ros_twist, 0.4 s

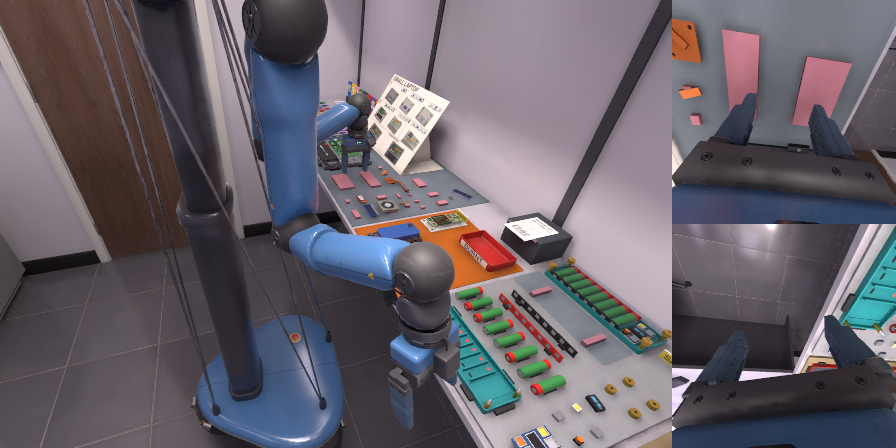R 240 -532 88, 12 -23 -97, 89 46 0, 94. L 343 299 49, 0 1 -100, -100 -8 0, 66. Base. Camera 33 -763 602, 18 79 -59, 98 -21 3

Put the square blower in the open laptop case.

right_twist: {linear: {x: 0.000, y: 0.000, z: 0.000}, angular: {x: 0.00, y: 0.00, z: 0.00}}
right_gripper: {position: 0.094}
left_twist: {linear: {x: 0.064, y: -0.217, z: 0.000}, angular: {x: -0.01, y: 0.00, z: -0.03}}
left_gripper: {position: 0.066}
cmd_vel: {linear: {x: 0.000, y: 0.000}, angular: {z: 0.000}}
